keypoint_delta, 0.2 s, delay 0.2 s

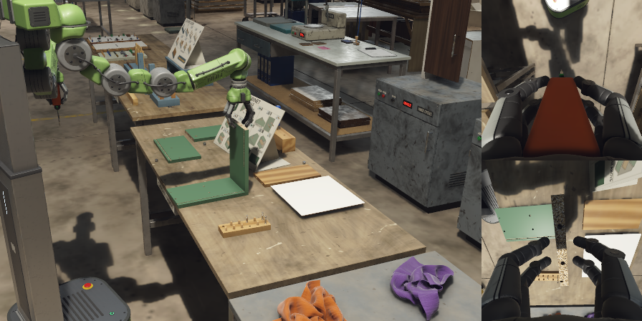R -7 701 2064, 0 100 0, 93 0 36, 36, tips 18 -26 147, 18 26 146, -18 26 147, -18 -26 147. L -892 751 2541, 0 100 0, -97 0 -25, 35, tips 19 25 145, 18 -26 146, -18 -25 146, -18 26 146. Base. Camera 988, 0 39 92, 100 0 0

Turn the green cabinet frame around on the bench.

R500461500495500498504500501t500499500i500500500m500500500r500500500 L500499500514500503485500496t499468485i499543478m499543477r499457478 B500500500
